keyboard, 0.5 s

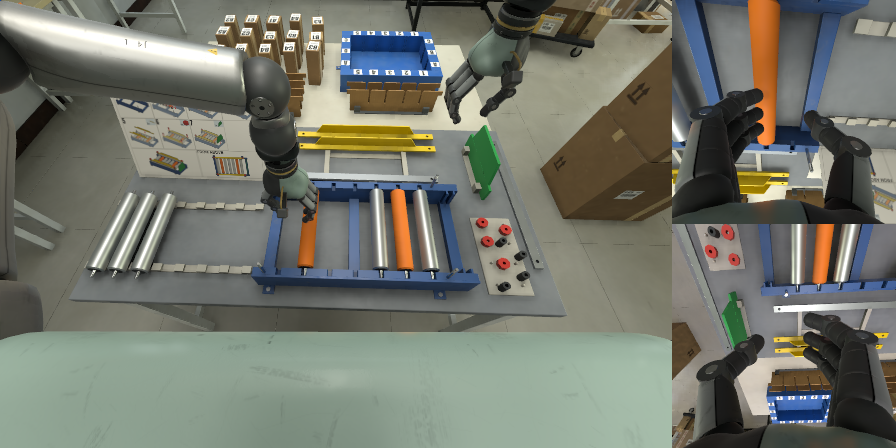R 283 361 484, 0 100 1, -100 0 0, 45, tips 0 -32 145, 23 31 146, 0 31 146, -23 31 146. L -104 531 345, -1 100 0, -100 -1 4, 47, tips 0 33 145, 23 -32 147, 0 -32 147, -23 -32 147. Base. Head 0 60. Camera 679, 0 87 50, 100 0 0

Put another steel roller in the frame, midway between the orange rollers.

L> a116 f11 w1 j4
